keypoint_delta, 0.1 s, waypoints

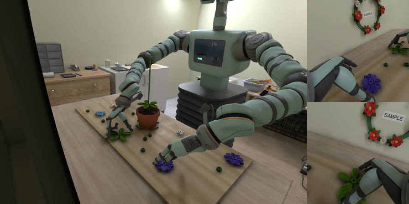R -118 366 558, 28 87 -41, -82 -1 -58, 67, tips 13 -17 101, 13 89 104, 5 37 63. L 66 323 382, -25 87 43, 87 0 49, 61, tips 13 10 103, 13 -89 104, 5 -37 62. Camera 1207, 2 37 93, 100 -5 0

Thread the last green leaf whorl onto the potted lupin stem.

R501499499489502496506502508t500510503i500496501m500500501 L500500500500500500500500500t501500500i500500500m500500500
